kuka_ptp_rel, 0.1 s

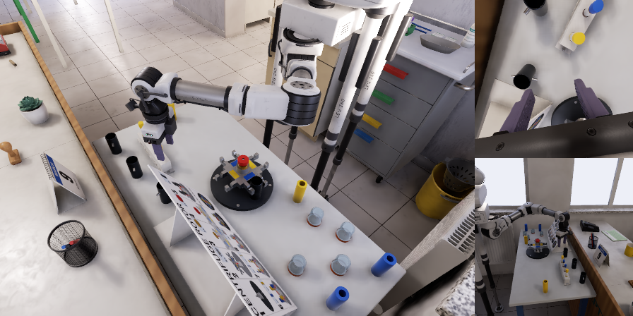R joints -37 104 88 99 75 91 -1, 738 -117 167, -1 1 -100, -87 -49 0, 60. Torso joints 611. Base. Camera 1035 432 774, -51 -44 -74, -68 74 2

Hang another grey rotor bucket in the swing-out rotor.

PTP_REL {A1 3.79, A2 -0.35, A3 0.61, A4 -4.14, A5 0.23, A6 0.28, A7 1.97}
